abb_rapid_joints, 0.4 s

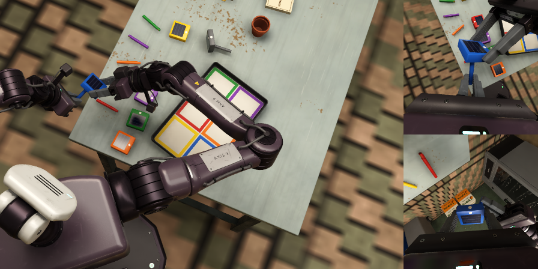R joints 0 79 -18 116 -36 24 89, 445 -195 186, 29 81 -51, -60 57 56, 59. L joints 99 13 -107 101 -47 0 -71, 436 -120 174, 9 -43 -90, -94 -33 6, 9. Torso joints 771. Camera -97 -175 1561, 22 -18 -96, -34 -94 10
T_ROB_R: MoveAbsJ [0.0,78.7,-17.7,115.9,-36.4,24.2,89.0], vmax, fine, tool0;
T_ROB_R: g_MoveTo 59.2;
T_ROB_L: MoveAbsJ [98.6,13.5,-107.4,101.2,-47.3,0.5,-71.4], vmax, fine, tool0;
T_ROB_L: g_MoveTo 8.7;
Set_torso [771.0];

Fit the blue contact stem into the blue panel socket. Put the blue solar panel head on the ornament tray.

T_ROB_R: MoveAbsJ [0.8,78.0,-18.3,115.9,-37.4,24.0,88.5], vmax, fine, tool0;
T_ROB_R: g_MoveTo 47.1;
T_ROB_L: MoveAbsJ [98.2,15.1,-107.7,102.8,-46.5,-0.4,-72.0], vmax, fine, tool0;
T_ROB_L: g_MoveTo 0.0;
